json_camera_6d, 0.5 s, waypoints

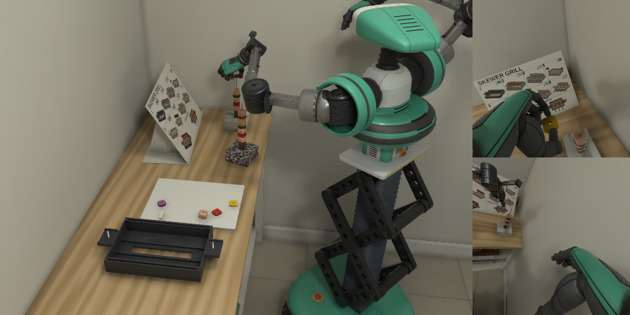R 467 -496 1992, 0 83 56, -66 -42 63, 96, tips 15 -12 123, 21 106 124, 4 106 125, -13 107 122, -28 104 102. L -21 -334 2142, 3 56 83, 100 5 -6, 13, tips 17 -27 107, 17 -66 108, 6 -45 63, -10 -43 56, -22 -41 51. Base. Camera 1182, -1 -83 -56
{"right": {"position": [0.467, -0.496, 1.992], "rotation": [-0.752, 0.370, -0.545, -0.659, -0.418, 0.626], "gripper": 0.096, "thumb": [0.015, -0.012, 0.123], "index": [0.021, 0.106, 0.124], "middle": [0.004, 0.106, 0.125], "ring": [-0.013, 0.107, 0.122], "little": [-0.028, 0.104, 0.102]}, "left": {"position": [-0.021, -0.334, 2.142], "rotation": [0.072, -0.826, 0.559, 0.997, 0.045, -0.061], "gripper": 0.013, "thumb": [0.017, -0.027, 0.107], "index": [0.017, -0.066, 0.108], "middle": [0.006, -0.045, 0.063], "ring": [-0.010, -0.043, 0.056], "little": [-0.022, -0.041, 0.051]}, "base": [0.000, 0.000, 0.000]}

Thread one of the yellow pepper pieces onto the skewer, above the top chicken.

{"right": {"position": [0.467, -0.496, 1.992], "rotation": [-0.752, 0.369, -0.546, -0.659, -0.418, 0.626], "gripper": 0.096, "thumb": [0.015, -0.012, 0.123], "index": [0.021, 0.106, 0.124], "middle": [0.004, 0.106, 0.125], "ring": [-0.013, 0.107, 0.122], "little": [-0.028, 0.104, 0.102]}, "left": {"position": [-0.003, -0.358, 2.159], "rotation": [0.147, -0.824, 0.547, 0.988, 0.090, -0.129], "gripper": 0.000, "thumb": [0.017, -0.034, 0.104], "index": [0.018, -0.060, 0.105], "middle": [0.006, -0.045, 0.063], "ring": [-0.011, -0.043, 0.056], "little": [-0.022, -0.041, 0.051]}, "base": [0.000, 0.000, 0.000]}
